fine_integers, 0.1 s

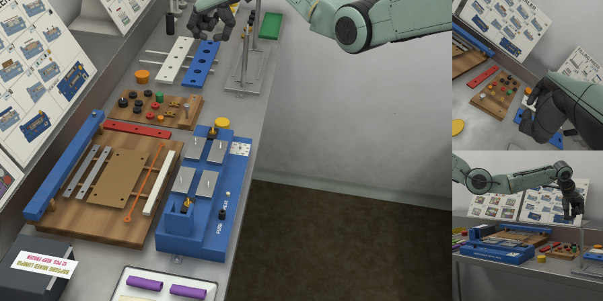R 830 74 202, 0 -1 -100, 75 66 0, 4, tips 23 39 128, 24 73 130, 8 52 90, -13 48 80. Base. Camera -179 780 855, 60 -47 -65, -58 -81 4
83043,7408,20174,12939,28579,-77,424,2255,3945,12842,2410,7312,13027,776,5247,8972,-1321,4835,8002,0,0,0

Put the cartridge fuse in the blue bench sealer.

82578,10652,20159,12345,28931,-36,459,2246,3955,12841,2384,7401,13067,791,5250,9019,-1320,4835,8014,-1,0,-347
